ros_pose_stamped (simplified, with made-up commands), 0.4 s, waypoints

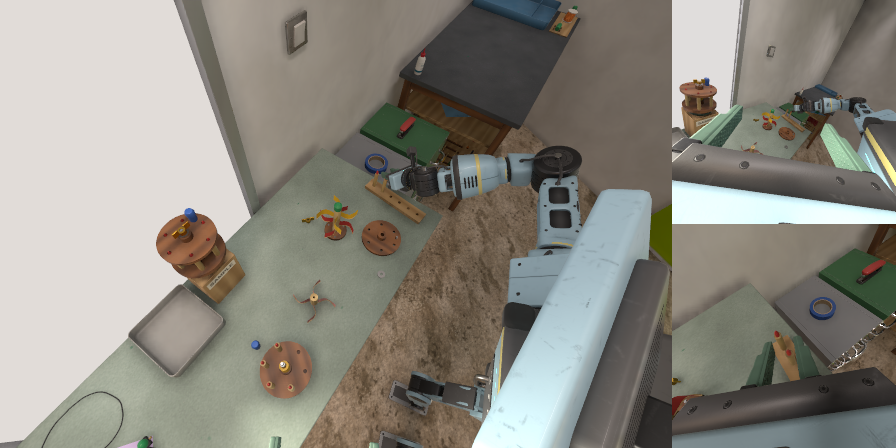R 444 -665 931, 56 -53 -64, -68 -74 1, 28. L 399 118 1297, 28 -95 -12, -95 -29 10, 110. Base. Camera 424 75 1757, 13 -50 -86, -94 -34 5
right_pose: {position: {x: 0.4441, y: -0.6653, z: 0.9305}, orientation: {x: 0.845, y: -0.326, z: 0.392, w: 0.160}}
right_gripper: {position: 0.0276}
left_pose: {position: {x: 0.3986, y: 0.1182, z: 1.2969}, orientation: {x: 0.619, y: -0.417, z: 0.512, w: 0.425}}
left_gripper: {position: 0.1100}
base: {forward: 0.0000, left: 0.0000, turn_left: 0.000}

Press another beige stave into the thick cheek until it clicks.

right_pose: {position: {x: 0.4465, y: -0.6673, z: 0.9170}, orientation: {x: 0.844, y: -0.326, z: 0.394, w: 0.160}}
